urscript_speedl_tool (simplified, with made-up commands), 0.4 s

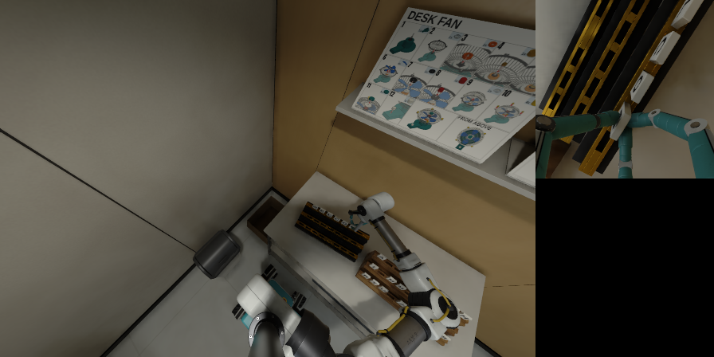R 478 986 337, -1 100 -1, 55 1 84, 3, tips 0 -12 198, 5 4 197, -4 4 197. Base. Camera 1127, 0 83 56, 100 0 0

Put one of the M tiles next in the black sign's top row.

speedl(in_tool([0.001, 0.000, 0.006, 0.00, 0.00, 0.00]), a=5)
rq_move(201)
set_thumb([0.000, 0.001, -0.002])
set_index([0.003, -0.001, 0.000])
set_middle([-0.002, -0.001, 0.000])
set_base([0.000, 0.000, 0.000])
